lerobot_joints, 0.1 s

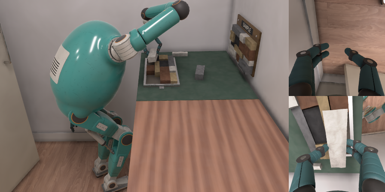R joints 146 43 -90 119 108 -80 -41, 375 3 888, 10 -8 -99, -80 59 -13, 41, tips 0 -29 145, 12 29 146, -12 29 146. L joints 24 -9 120 54 18 -45 -63, -119 397 248, -3 7 -100, -48 -88 -5, 40, tips 0 29 146, 12 -28 147, -12 -28 147. Torso joints 330. Base. Camera -418 -1427 1484, 39 78 -49, 88 -47 -3
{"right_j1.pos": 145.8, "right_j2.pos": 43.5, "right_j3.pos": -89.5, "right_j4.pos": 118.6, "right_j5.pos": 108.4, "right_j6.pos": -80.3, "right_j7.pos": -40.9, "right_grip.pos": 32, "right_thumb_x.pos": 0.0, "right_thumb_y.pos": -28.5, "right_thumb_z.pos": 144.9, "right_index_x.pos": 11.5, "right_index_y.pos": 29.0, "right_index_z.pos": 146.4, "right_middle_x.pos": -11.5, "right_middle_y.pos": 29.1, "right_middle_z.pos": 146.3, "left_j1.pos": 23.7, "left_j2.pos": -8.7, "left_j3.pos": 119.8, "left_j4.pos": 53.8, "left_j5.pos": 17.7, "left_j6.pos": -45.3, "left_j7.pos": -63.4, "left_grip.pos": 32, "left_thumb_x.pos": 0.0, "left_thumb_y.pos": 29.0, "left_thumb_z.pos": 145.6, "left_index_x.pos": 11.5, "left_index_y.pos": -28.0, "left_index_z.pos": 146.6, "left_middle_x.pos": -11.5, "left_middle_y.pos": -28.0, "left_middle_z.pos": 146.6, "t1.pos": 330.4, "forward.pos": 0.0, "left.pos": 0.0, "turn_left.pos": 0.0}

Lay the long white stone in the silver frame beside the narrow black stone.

{"right_j1.pos": 146.2, "right_j2.pos": 41.1, "right_j3.pos": -88.2, "right_j4.pos": 120.1, "right_j5.pos": 107.8, "right_j6.pos": -80.0, "right_j7.pos": -43.2, "right_grip.pos": 20, "right_thumb_x.pos": 0.0, "right_thumb_y.pos": -4.7, "right_thumb_z.pos": 136.3, "right_index_x.pos": 11.5, "right_index_y.pos": 9.7, "right_index_z.pos": 140.7, "right_middle_x.pos": -11.5, "right_middle_y.pos": 9.9, "right_middle_z.pos": 140.6, "left_j1.pos": 23.5, "left_j2.pos": -8.5, "left_j3.pos": 119.8, "left_j4.pos": 53.4, "left_j5.pos": 17.8, "left_j6.pos": -45.0, "left_j7.pos": -63.6, "left_grip.pos": 32, "left_thumb_x.pos": 0.0, "left_thumb_y.pos": 28.7, "left_thumb_z.pos": 145.8, "left_index_x.pos": 11.5, "left_index_y.pos": -28.3, "left_index_z.pos": 146.7, "left_middle_x.pos": -11.5, "left_middle_y.pos": -28.3, "left_middle_z.pos": 146.7, "t1.pos": 331.3, "forward.pos": 0.0, "left.pos": 0.0, "turn_left.pos": 0.0}
